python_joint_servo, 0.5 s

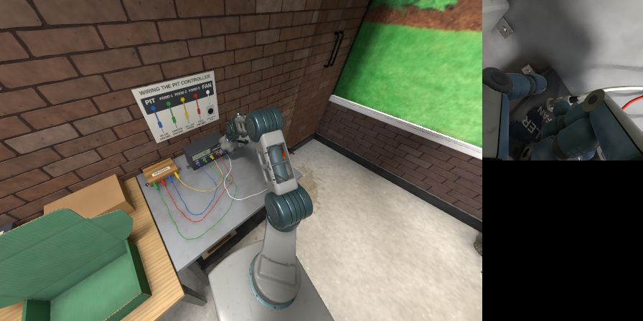R joints 38 -38 40 91 -7 23 -114, 738 -68 61, 44 11 -89, -44 89 -11, 18, tips 0 -39 157, -16 0 126, 0 -2 149, 23 0 96. Torso joints 565. Base. Camera 13 131 738, 64 -27 -72, -39 -92 0
arm.servo_j([0.661, -0.657, 0.693, 1.595, -0.116, 0.399, -1.986])
arm.gripper.move(0.018)
arm.move_thumb(0.000, -0.039, 0.157)
arm.move_index(-0.016, 0.000, 0.126)
arm.move_middle(0.000, -0.002, 0.149)
arm.move_ring(0.023, 0.000, 0.096)
torso.move(0.565)
base.move(0.000, 0.000, 0.000)

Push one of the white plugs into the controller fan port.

arm.servo_j([0.649, -0.701, 0.651, 1.705, -0.049, 0.296, -1.834])
arm.gripper.move(0.023)
arm.move_index(-0.019, 0.000, 0.121)
arm.move_middle(0.000, 0.002, 0.151)
arm.move_ring(0.024, 0.000, 0.099)
